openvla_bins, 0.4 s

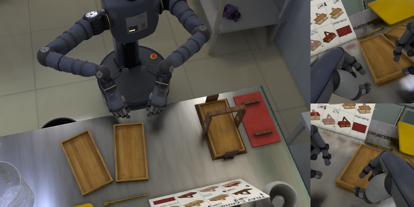R -127 47 1648, 44 59 68, 11 72 -69, 9, tips 15 29 125, 15 64 125, 6 43 74, -10 40 66, -21 39 59. L -32 38 1654, -41 66 63, -11 -72 69, 9, tips 15 -30 124, 15 -64 125, 7 -43 74, -10 -40 66, -21 -39 59. Base. Camera 2396, 1 -49 -87

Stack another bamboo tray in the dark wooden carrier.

94 138 125 127 130 130 25 128 128 128 128 128 128 128 128 128 128 128 128 128 128 128 94 139 125 129 130 131 24 128 128 128 128 128 128 128 128 128 128 128 128 128 128 128 128 128 128
